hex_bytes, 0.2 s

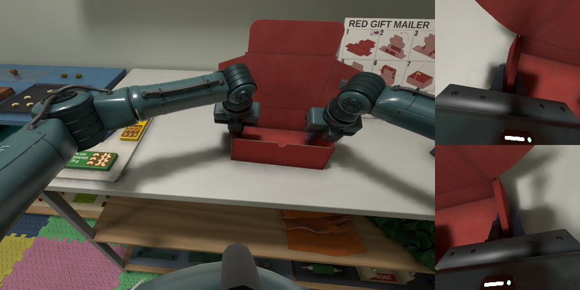R 281 369 428, 6 90 44, 99 0 -14, 17. L 55 370 465, 6 90 43, 99 0 -14, 16. Base. Head 5 43. Camera 394, 0 68 73, 100 0 0

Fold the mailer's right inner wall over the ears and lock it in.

8088027EF800800800B8F80B8007F2800800800BB3800800800800800
